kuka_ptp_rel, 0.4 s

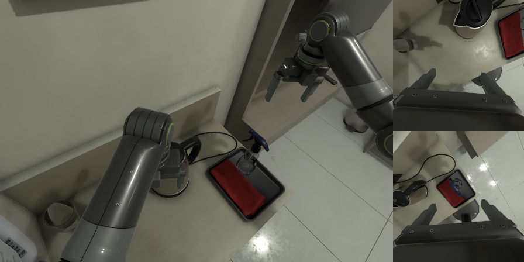R joints 62 -21 57 -4 -116 29, 595 73 1146, 0 0 -100, 0 -100 0, 110. L joints -3 61 112 62 -98 19, 372 470 1052, 0 0 -100, 0 -100 0, 110. Torso joints 901. Camera 148 446 1531, 63 -15 -76, -10 -99 11

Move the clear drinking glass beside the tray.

R: PTP_REL {A1 0.29, A2 0.78, A3 -0.69, A4 0.99, A5 1.75, A6 -1.60}
L: PTP_REL {A1 0.83, A2 -0.86, A3 -0.80, A4 -1.67, A5 -0.71, A6 0.74}
